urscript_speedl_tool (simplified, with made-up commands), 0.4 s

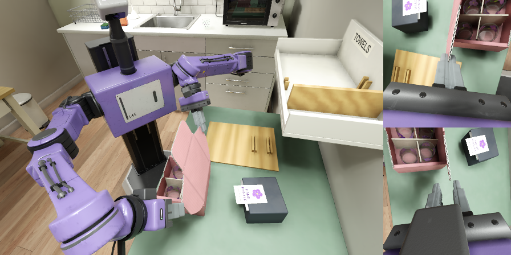R -66 439 196, 45 79 42, 89 -42 -16, 24. L 10 464 494, 22 81 -55, -92 36 17, 2. Base. Camera 1418, -4 68 73, 100 6 0

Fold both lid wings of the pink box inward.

right: speedl(in_tool([0.000, 0.000, 0.000, 0.00, 0.00, 0.00]), a=5)
right: rq_move(191)
left: speedl(in_tool([0.000, 0.002, 0.000, 0.02, 0.00, 0.00]), a=5)
left: rq_move(254)
set_base([0.000, 0.000, 0.000])
